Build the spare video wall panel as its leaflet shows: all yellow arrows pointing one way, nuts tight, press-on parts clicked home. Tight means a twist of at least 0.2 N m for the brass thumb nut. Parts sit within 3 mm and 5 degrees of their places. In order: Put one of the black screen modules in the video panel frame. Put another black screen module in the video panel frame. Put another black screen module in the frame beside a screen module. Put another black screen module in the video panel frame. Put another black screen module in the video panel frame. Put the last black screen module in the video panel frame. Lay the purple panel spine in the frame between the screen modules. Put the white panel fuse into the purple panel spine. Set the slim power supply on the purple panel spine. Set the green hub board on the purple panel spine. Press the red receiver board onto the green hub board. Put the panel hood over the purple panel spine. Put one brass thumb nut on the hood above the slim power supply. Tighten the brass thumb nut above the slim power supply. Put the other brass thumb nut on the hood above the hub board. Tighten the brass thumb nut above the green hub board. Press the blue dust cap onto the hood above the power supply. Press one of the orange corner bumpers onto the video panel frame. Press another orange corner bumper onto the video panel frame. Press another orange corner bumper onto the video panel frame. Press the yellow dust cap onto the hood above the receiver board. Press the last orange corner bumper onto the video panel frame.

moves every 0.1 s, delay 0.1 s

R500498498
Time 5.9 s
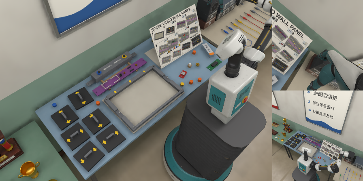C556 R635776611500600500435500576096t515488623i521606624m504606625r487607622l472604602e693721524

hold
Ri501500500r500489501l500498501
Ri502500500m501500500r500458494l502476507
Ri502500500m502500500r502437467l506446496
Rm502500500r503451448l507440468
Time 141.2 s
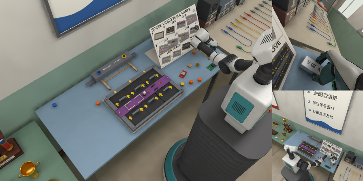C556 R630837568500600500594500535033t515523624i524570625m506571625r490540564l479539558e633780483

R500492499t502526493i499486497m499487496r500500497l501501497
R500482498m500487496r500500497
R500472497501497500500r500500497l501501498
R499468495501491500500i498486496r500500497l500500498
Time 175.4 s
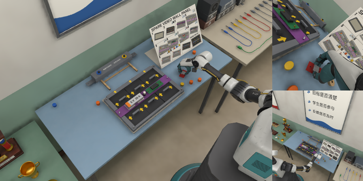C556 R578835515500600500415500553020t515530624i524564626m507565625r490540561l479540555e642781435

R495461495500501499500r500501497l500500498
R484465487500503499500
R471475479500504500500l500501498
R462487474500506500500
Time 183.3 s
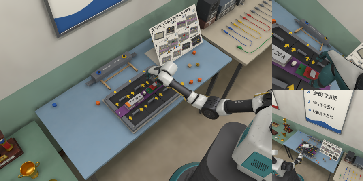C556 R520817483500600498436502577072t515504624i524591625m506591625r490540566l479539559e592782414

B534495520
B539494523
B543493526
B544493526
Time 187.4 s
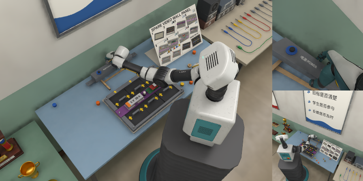C556 R455830527500600501434499576072t515504624i524591625m506591625r490540566l479539559e535777458

hold
hold
hold
R500498498
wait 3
Rt500505500i500495500m500495500
hold
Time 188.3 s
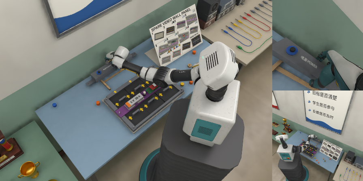C556 R455830526500600501434499576072t515504624i524591625m506591625r490540566l479539559e535777458

Rt500505500i500495500m500495500
Rt500505500i500495500m500495500
Rt500505500i500495500m500495500
Rt500504500i500495500m500495500
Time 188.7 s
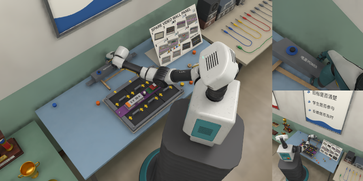C556 R455830526500600501434499576058t515510624i524583625m506583625r490540566l479539559e535777458

Rt500504500i499500500m500500501
Rt500506500i499497500m500498500r500500499
Rt501514499i499493500m500494499r500500497l500500498
Rt501520497i499489499m500490498
R501493499r500500497l501500497
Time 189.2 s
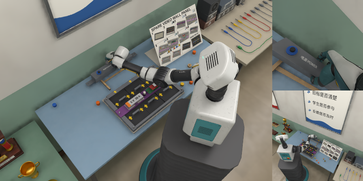C556 R455830526500600501434499576053t515513624i523582626m506582625r490540564l479539558e535777458

R501484499t501520497i499488499m500489498r500500497
R498476496r500500497l501501498
R494472489r500500497l500500498
R487474478t501521497r500500497l500500498
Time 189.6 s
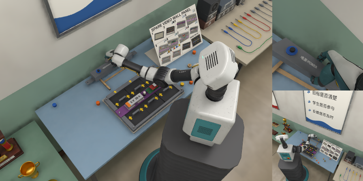C556 R454823525499600501435499576053t515513625i523581626m506581625r490540561l479539555e535778458

R479479467500501500500
R473483460r500501498l500501498
R472484457500501500500
R473485459
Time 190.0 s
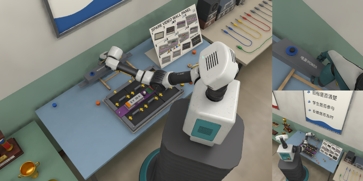C556 R444816510499600501435499576053t515513625i523581626m506581625r490541558l479540552e528776449

R475485461500501500500r500501498l500501499
R479487467
R484489475
R491493484i500489499r499502499l500501499
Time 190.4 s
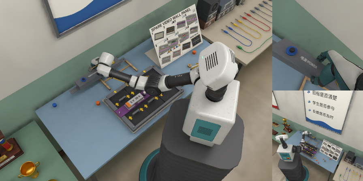C556 R434812496500600501436499577053t515513625i523581626m506581625r490542556l478541551e521773441

hold
hold
hold
hold
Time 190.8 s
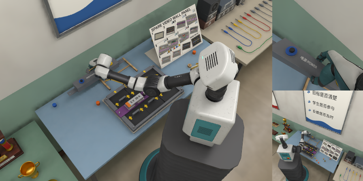C556 R433812495500600501436499577053t515513625i524581626m507581625r490543556l478542551e521772440

hold
B495500500
B485500500
B473500500
B462501500
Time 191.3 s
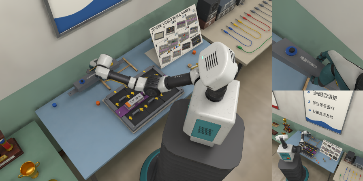C556 R436812494500600500436500577053t515513625i524581626m507581625r490543556l478542551e527773438

B452501500
B446501500
B440501500
B436501500
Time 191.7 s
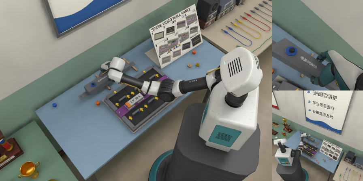C556 R458811486499600501436499577053t515513625i524581626m507581625r490543556l478542551e549773429

B435501500
B435501500
B437501500
B440501500
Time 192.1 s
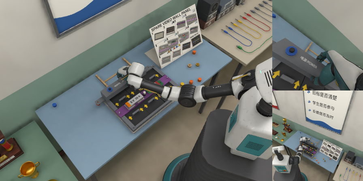C556 R484811476499600501436499577053t515513625i524581626m507581625r490543556l478542551e575772420

Rt502521497m499489498 B447501500
B455501500
B465501500
B475500500
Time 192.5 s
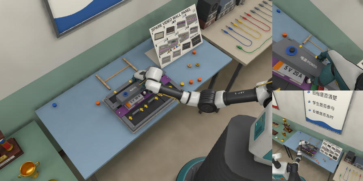C556 R506811468499600501436499577053t515513625i524581626m506581625r490543556l478542551e594772413

B486500500
hold
hold
hold
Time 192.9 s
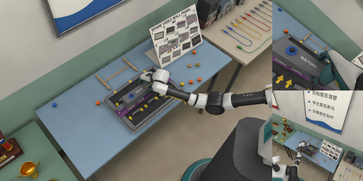C556 R510811467499600501436499577053t515513625i524581626m506581625r490543556l478542551e597772412

hold
hold
hold
hold
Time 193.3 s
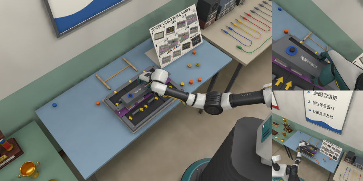C556 R510811467499600501436499577053t515513625i524581626m506581625r490543556l478542551e597772412

hold
hold
hold
R499501499
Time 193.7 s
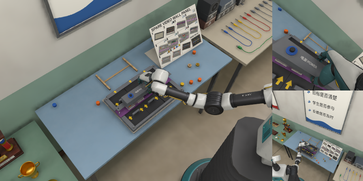C556 R510812467500600501436499577053t515513625i524581626m506581625r490543556l478542551e597772412

R498504499
R499502499
R500499499
hold
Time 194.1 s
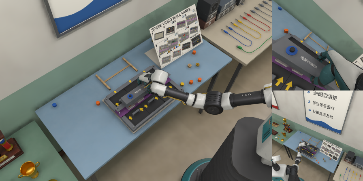C556 R509814467500600501436499577053t515513625i524581626m506581625r490543556l478542551e597771412

hold
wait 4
R502496499
hold
R501497499
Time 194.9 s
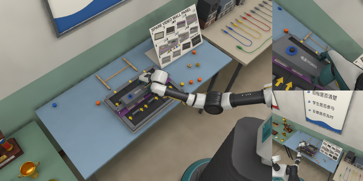C556 R509814467500600501436499577053t515513625i524581626m506581625r490543556l478542551e597772412

hold
hold
R501497498
R501498498501500499500
R501500498501499498500
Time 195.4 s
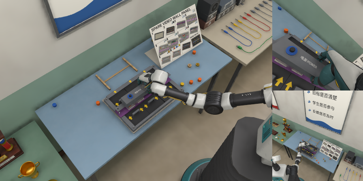C556 R509814467500600501436499577053t516513625i524581626m506581625r490543556l478542551e597772412

R501500498502498498500
R501501497
R501501497502499498500
R501500498
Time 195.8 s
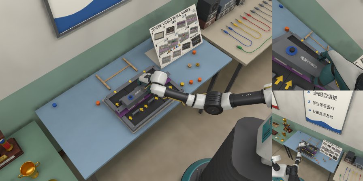C556 R509815467502600503435499576053t516513625i524581626m506581625r490543556l478542551e596771411

R501499499
R501499499
R501499499
R501500499
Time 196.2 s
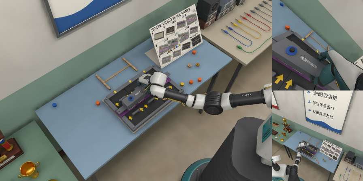C556 R509817467504600504434500575053t516513625i524581626m506581625r490543556l478542551e596771411

R501501499
R501502498
R501502498
R501501498
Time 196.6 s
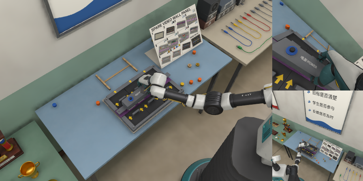C556 R509818467504600504434500576053t516513625i524581626m506581625r490543556l478542551e596771411

hold
hold
hold
R501499499
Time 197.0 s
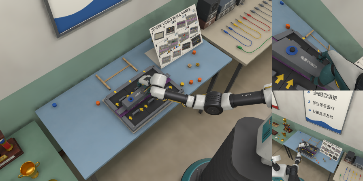C556 R509819467504600504434500575053t516513625i524581626m506581625r490543556l478542551e596771411

R501501499500499500500
R501502500
hold
R501499499
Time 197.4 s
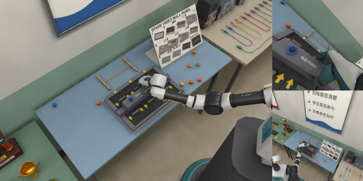C556 R509821467504600504434500575053t516513625i524581626m506581625r490543556l478542551e596771412

hold
R501499498500500501500
R501499499t500521496m500490497
R502500499499500501500
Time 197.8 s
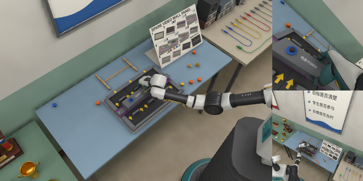C556 R509821467503600503434499575053t516513625i524581626m506581625r490543556l478542551e597772412

R502499499499500501500
hold
R501497499
hold
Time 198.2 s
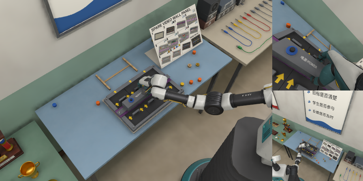C556 R510822467502600502434500575053t515513624i524581626m506581625r490543556l478542551e597772412

hold
R501502499499500501500
R501506499498500502500
hold
R501499499
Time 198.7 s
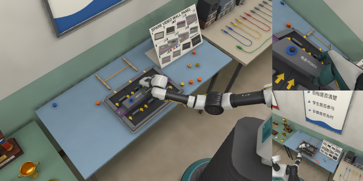C556 R510824467500600501434500575053t515513624i524581626m506581625r490543556l478542551e598773412

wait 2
R501499499t500511499i499495499m500495499
Rt500499500i500499500m500499500
Rt500498500i500502500m500502500
Rt500496500i500504500m500504500
Rt500491500i500510500m500510500r500499502l500499501
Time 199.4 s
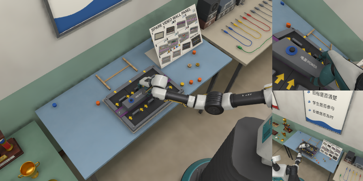C556 R510825467500600501434500575058t515510624i524583626m506583625r490543556l478542551e598773412

Ri500508500m500508500r501496503l501497503
Rt500495500m500504500r500499505l500499504
Rt500499500r500499504l501499503
R501492498r500501505l501499506
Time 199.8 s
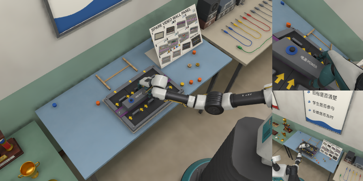C556 R510825467500600501434500575073t515502624i524591626m507590625r490541560l478540554e598773412

R501483498
R501475498t500501500r500500503
R500471499r500500502
R508474504500499500500
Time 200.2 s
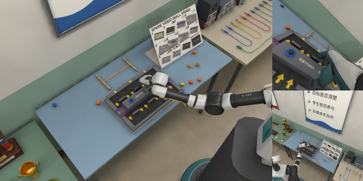C556 R510816467500600501434500575072t515503624i524591626m507590625r490541565l479539559e598773412

R523482515500496500500r500499501
R536491524500494500500i500499500
R542496529500494500500
R545498530500494500500
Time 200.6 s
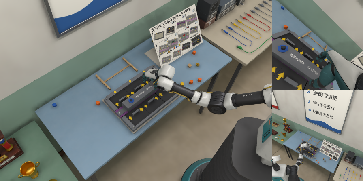C556 R522812476500600501429499570072t515503624i524590626m507590625r490540566l479539559e608780419

R545498531499493500500
R544498530499493500500
R545498531500493499500
R544498530500493499500
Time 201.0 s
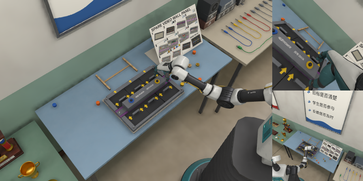C556 R541812489500600500422500563072t515503624i524590626m507590625r490540566l479539559e625786432

R545498531500493500500
R545498531500493500500
R545498531500493500500
R545497531500493500500
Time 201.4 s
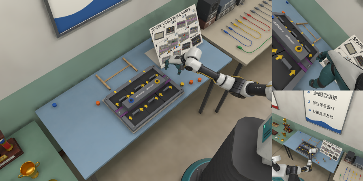C556 R560812503500600501416500554072t515503624i524590626m507590625r490540566l479539559e646782447

R544498530500493500500
R544498530499494500500
R545498531499493500500
R544498530500493500500
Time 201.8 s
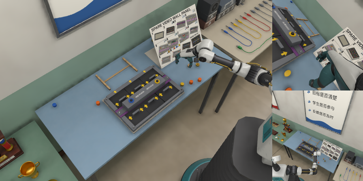C556 R579812516500600500411500545072t515503624i524590626m507590625r490540566l479539559e667769460

R545498531500493500500
R545498530500493500500
R545498530499494500500
R538506526500495500500
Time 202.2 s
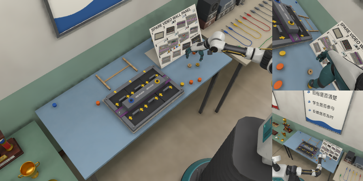C556 R598812529500600500407500536072t515503624i524590626m507590625r490540566l479539559e680749469

R527520519500496501500
R516530509
R506528502
R501519498500499499500
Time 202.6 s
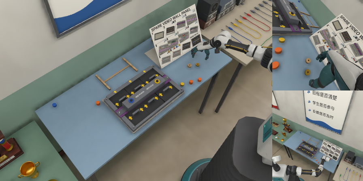C556 R606823535499600500406499533072t515503624i524590626m507590625r490540566l479539559e678754467

R499507497
hold
hold
hold
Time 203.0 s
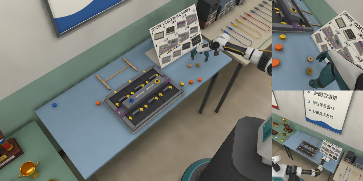C556 R606825535500600500405500532072t515503624i524590626m507590625r490540566l479539559e676757466

R500508498500501500500t500506500i500495500m500494500
R500517497t500512500i500489500m500488500
R500521497t500512500i500489500m500488500
R500517498501500500500t499500500i500499500m500499500
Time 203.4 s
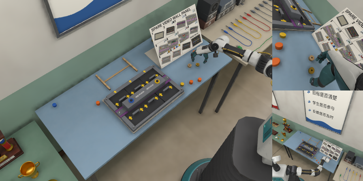C556 R606831535500600499406500533052t516513625i524580626m506580625r490540566l479539559e673761464

R500513498t500505500i499498500m500498500
R500510498t500503500i500496500m500496500
R501509499m500495500
R500508498t500502500i500498500m500499500
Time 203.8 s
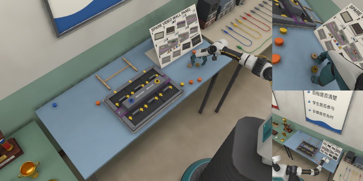C556 R606837535500600500405500533045t515516625i524577626m506576625r490540566l479539559e669765463

R500505498t500511498i499495499m500496499r500500498l500501499
Rt500503500i500497500m500498500r500501500l500501500
Rt500499500i500500499m500500501r500500501l500500501
Ri500502500m500502501
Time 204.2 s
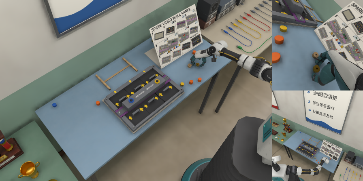C556 R606839534500600500405500533038t515521624i524574625m506574625r490540566l479539559e668766462

Rm500501500
Rt500504500i500496500m500494499
Rt500505500i500496500m500494500
Ri500496500m500495500
Rt500504500i500496500m500495500
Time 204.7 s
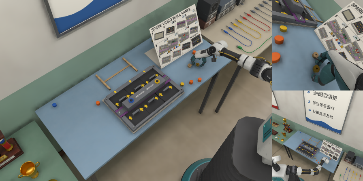C556 R606839535500600500405500533033t515523624i524572625m506570625r490540566l479539560e668766462

Rt500503500i500496500m500495500
Rt500504500i500496500m500495500
Rt500504500i500496500m500495500
Rt500504500i500496500m500495500
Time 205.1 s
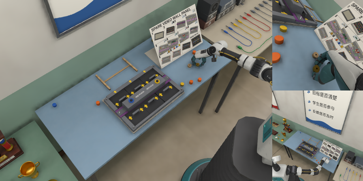C556 R606839535500600500405500533024t515527624i524567625m506564625r490540566l479539560e668766462

Rt500499500i500496500m500499500
Ri500496500m500500499
Rt500503499i500501500m500498499
Rt500512497i500498499m500494498r500500499l500500499
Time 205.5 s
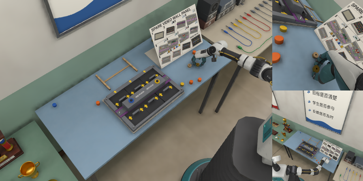C556 R606839535500600500405500533022t515525625i524563625m507563625r490540566l479539560e668766462

Rt501517495i499495498m499492497r500500497l501500497
Rt501515496i499494498m499492497
R500492498r500500497l501501497
R501483499i499493498m500492497r500500497l501500497
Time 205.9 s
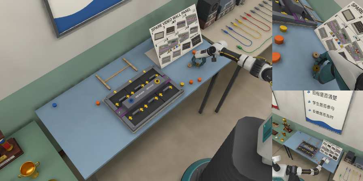C556 R606839534500600500406500533019t516529624i524563625m506562625r490540563l479539557e669766462

R501471499r500500497l500500498
R500460498t501515496r500500497l500500498
R495459490500494500500m500492497r500500497l500500498
R486468478500484500500l500501498
